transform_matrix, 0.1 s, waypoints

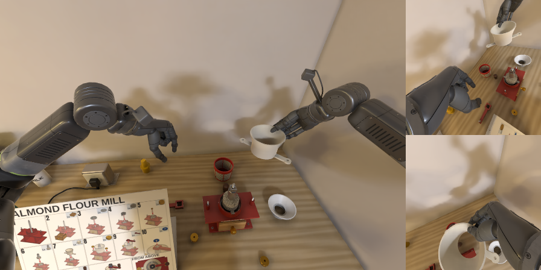R 601 -112 334, -7 68 -73, 87 -31 -37, 0, tips 16 41 124, 21 53 125, 1 53 125, -13 46 121, -28 50 109. L 389 199 349, -7 -25 -97, -97 26 1, 17, tips 15 -24 124, 15 -69 126, 6 -43 74, -10 -40 66, -21 -39 60. Base. Camera 81 21 693, 75 19 -63, 24 -97 0
right matrix: 0.482 0.874 -0.068 0.601 0.665 -0.314 0.678 -0.112 0.571 -0.372 -0.732 0.334; gripper: 0.000; thumb: 0.016 0.041 0.124; index: 0.021 0.053 0.125; middle: 0.001 0.053 0.125; ring: -0.013 0.046 0.121; little: -0.028 0.050 0.109
left matrix: -0.252 -0.965 -0.072 0.389 -0.933 0.262 -0.246 0.199 0.256 0.005 -0.967 0.349; gripper: 0.017; thumb: 0.015 -0.024 0.124; index: 0.015 -0.069 0.126; middle: 0.006 -0.043 0.074; ring: -0.010 -0.040 0.066; little: -0.021 -0.039 0.060
base: 0.000 0.000 0.000

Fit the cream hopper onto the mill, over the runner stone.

right matrix: 0.137 0.920 -0.366 0.517 0.808 0.110 0.579 -0.032 0.573 -0.375 -0.728 0.330; thumb: 0.020 0.081 0.099; index: 0.019 0.028 0.112; middle: 0.005 0.039 0.118; ring: -0.011 0.043 0.119; little: -0.028 0.051 0.109
left matrix: -0.239 -0.969 -0.067 0.390 -0.936 0.248 -0.251 0.200 0.260 0.003 -0.966 0.348; index: 0.016 -0.069 0.126; middle: 0.006 -0.043 0.073; ring: -0.010 -0.041 0.065; little: -0.021 -0.039 0.059
